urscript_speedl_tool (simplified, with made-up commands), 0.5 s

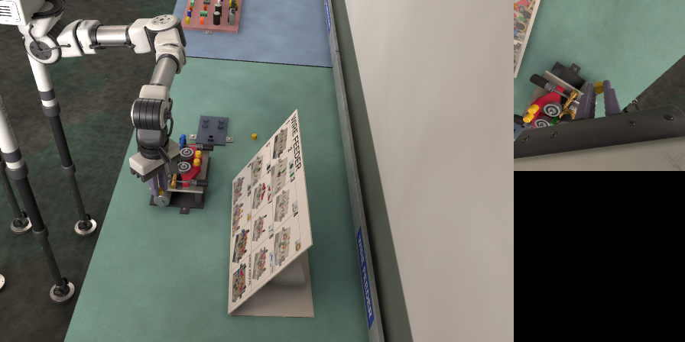R -177 893 853, 2 100 -2, -66 0 -75, 15. Base. Camera 1016, 5 69 72, 100 -7 0

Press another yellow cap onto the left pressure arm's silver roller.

speedl(in_tool([-0.096, -0.187, -0.023, 0.01, -0.01, -0.18]), a=5)
rq_move(254)
set_base([0.000, 0.000, 0.000])
